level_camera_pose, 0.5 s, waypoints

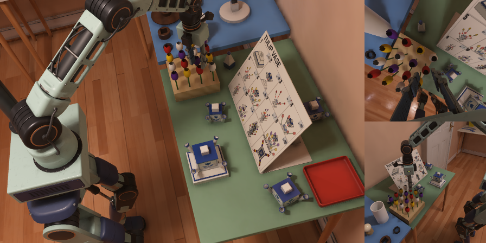R -81 1079 1007, 1 100 1, 84 -1 -55, 38. Base. Camera 1212, -11 82 56, 99 13 0
R480770502501600501584499445038 B500500500

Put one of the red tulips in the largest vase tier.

R480779501501600502584500445038
